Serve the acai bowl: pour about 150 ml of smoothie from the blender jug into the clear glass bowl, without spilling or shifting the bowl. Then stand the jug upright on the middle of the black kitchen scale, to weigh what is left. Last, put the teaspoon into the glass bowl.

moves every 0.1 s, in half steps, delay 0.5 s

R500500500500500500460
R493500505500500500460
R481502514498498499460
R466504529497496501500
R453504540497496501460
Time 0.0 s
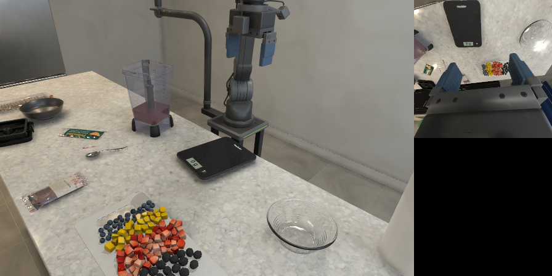C529 R524544427500600500569500427094

R440504551497496501467
R429504561496498503500
R425502568495500504500
R424502570495500504500
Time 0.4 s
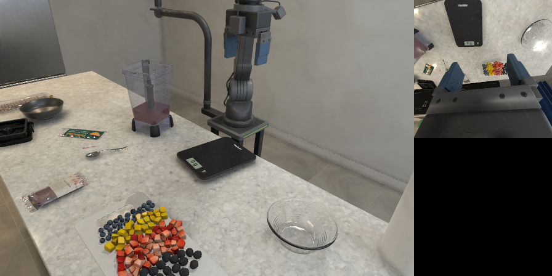C529 R521544429500600499570499428082

R428500572496502507500
R429498575498506508500
R431496578498508508500
R434496582498508508500
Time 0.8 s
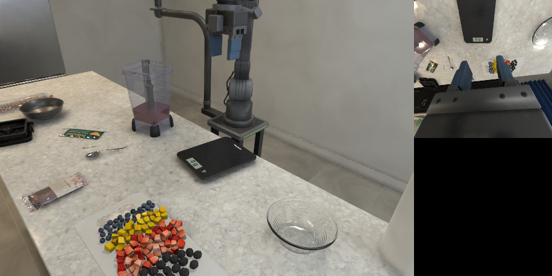C529 R508545441499600496571498430046

R437494584499510511500
R441494586500514512500
R446494589500514512500
R450492594500514512500
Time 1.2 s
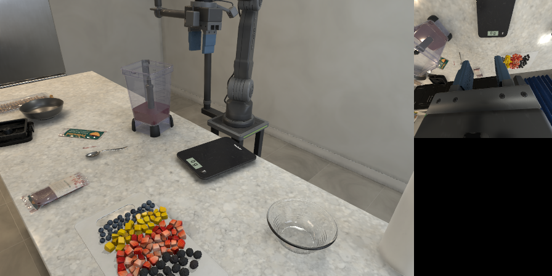C529 R492545457495600493569499428044

R454494596501516510500
R456496595501518510500
R460500597500518512500
R463504599500518512500
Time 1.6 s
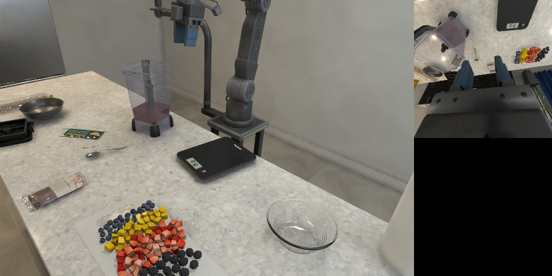C529 R480544476488599493563502422044

R464512597499516511500
R466522593496516511500
R466536586493514512500
R464548576489510515500
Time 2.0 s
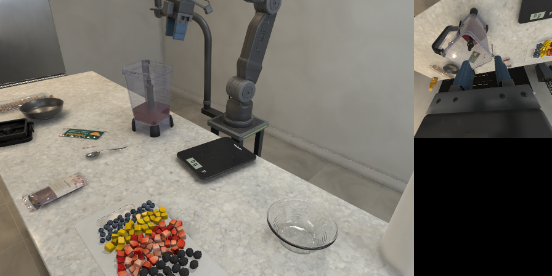C529 R470543496479598494553506416044

R464562565489508517500
R465574551485508519500
R467584539482510520500
R471590527482510520500
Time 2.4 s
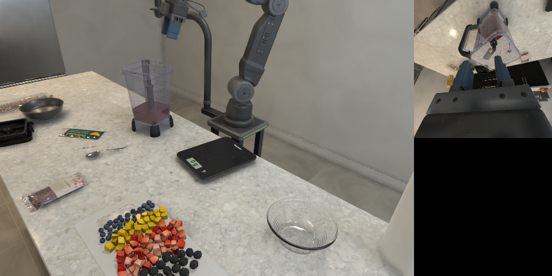C529 R463547517471596494542508410044

R477588517483510518500
R485578510487510516500
R490562506490510513500
R495546502492508510500
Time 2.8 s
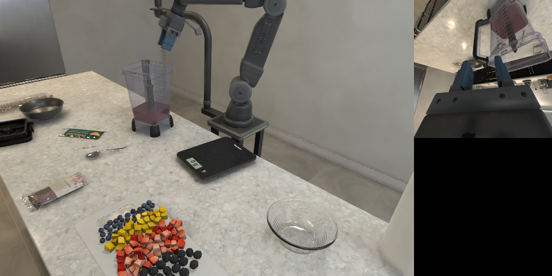C529 R456561530459590487536503407044

R497528501495506504500
R500512500
hold
R500500500
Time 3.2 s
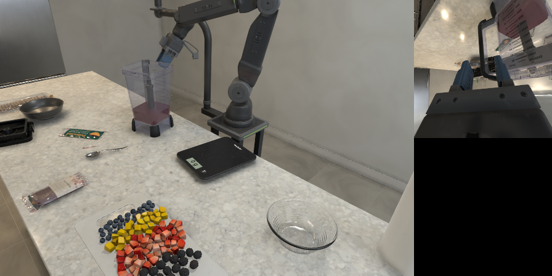C529 R452579533446582481529496404044

hold
hold
hold
R493504496500500504500
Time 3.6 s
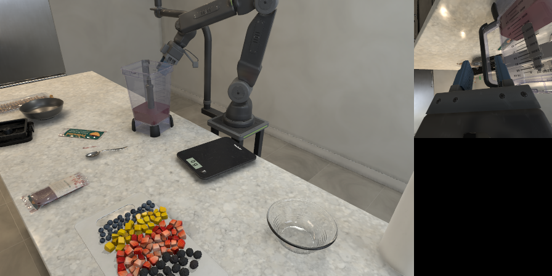C529 R451584533443580480526495404044

R486510492498502508500
R477516487495502513500
R470520483495502518500
R467524482495502518500
R466526483495502518500
R467524489496502516500
R470522492498500512500
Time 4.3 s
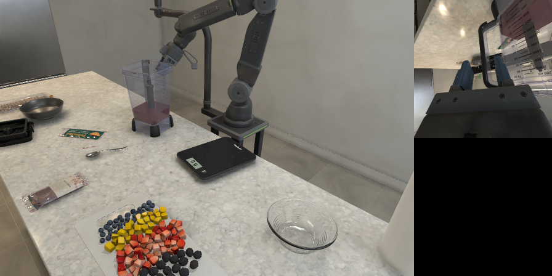C529 R450585533441578480525495403044

R474518493499500511500
R479514493498500508500
R484510496497500505500
R490508497498500503500
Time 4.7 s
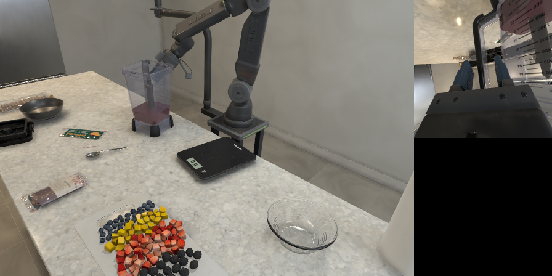C529 R443590529431569478525494403044

R497504498
hold
hold
R500500500500500500460
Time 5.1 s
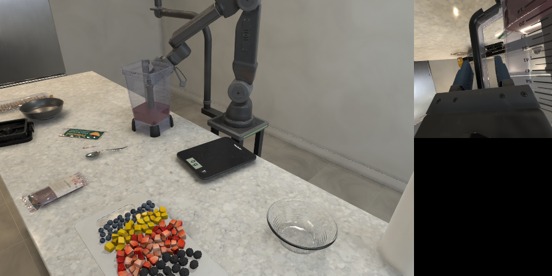C529 R437594527425563478525495403044

R500500500500500500460
R500500500500500500460
R500500500500500500460
hold
hold
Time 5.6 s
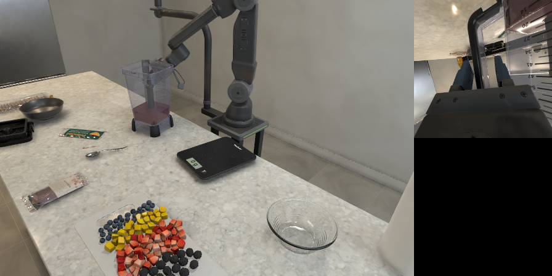C529 R436595527424561477525495403044

hold
hold
hold
hold
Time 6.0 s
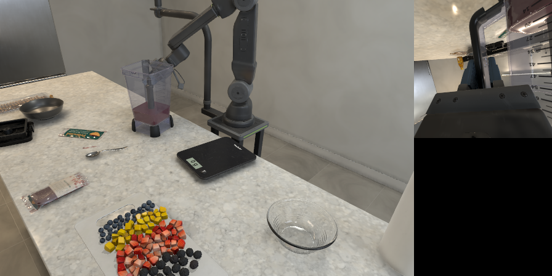C529 R436595527424561477524494403022

R501492498
R500482500
R500468500
R500458500
R499452497
R501448498
R503458499
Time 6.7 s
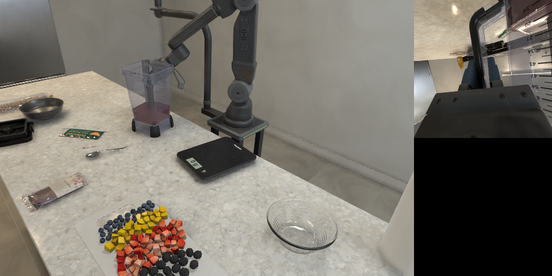C529 R436595527424562478524495403022

R503472499
R500484500
hold
hold
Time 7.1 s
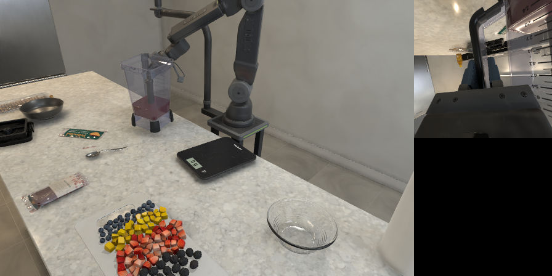C529 R436587527424562479525499403022

R503494499488500498500
hold
R501494498488500498500
hold
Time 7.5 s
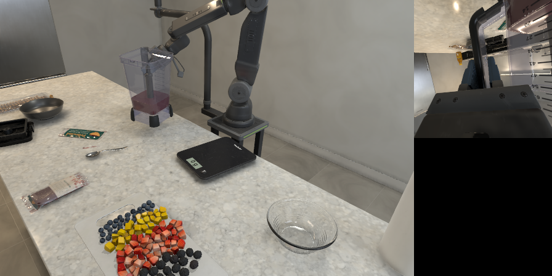C529 R436583527424562480525499403022

R501496498488500498500
R503496499
hold
hold
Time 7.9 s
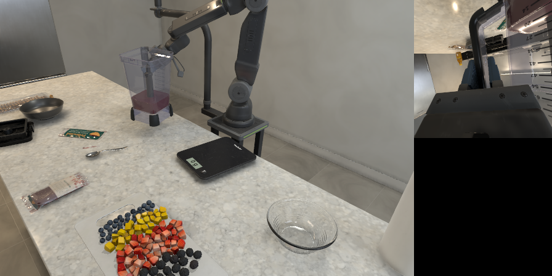C529 R436583527424562479525497403022

hold
R502494497
hold
hold
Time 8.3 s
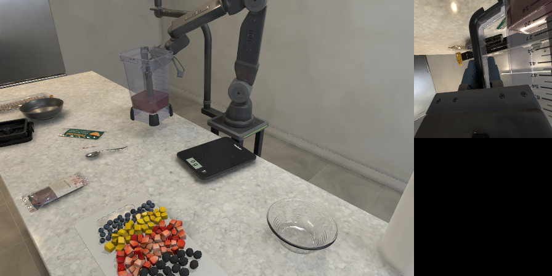C529 R436583527424561477525495403022

hold
R496490486489498499500
R491482472492494498500
R485474457494490499500
R479470447496486500500
R475462434496484503500
R474456419499482502500
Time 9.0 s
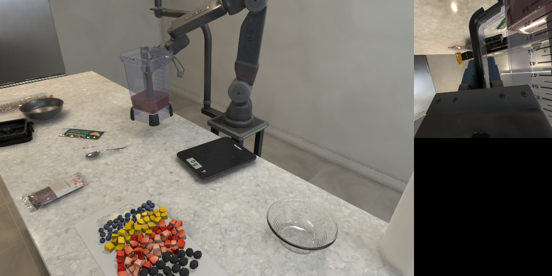C529 R436583527424561477525495403022

R476452411499480502500
R478452408499480502500
R483452403501480503500
R486450401500480504500
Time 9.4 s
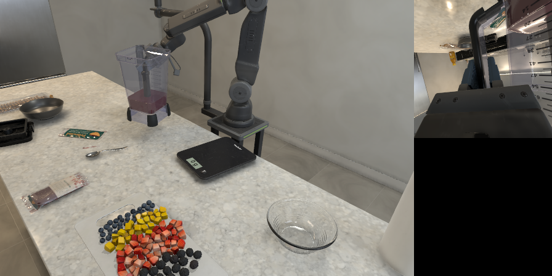C529 R432579519426562473532498405022

R492452399500478504500
R496456400502480505500
R502458398503480506500
R507458396503480506500
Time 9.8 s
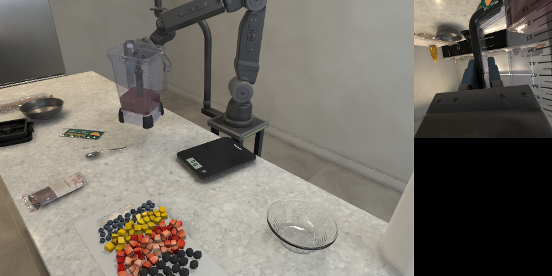C529 R426571501428561467546505411022

R513462398503480506500
R518466398503480506500
R522468398503480506500
R527470398503480506500
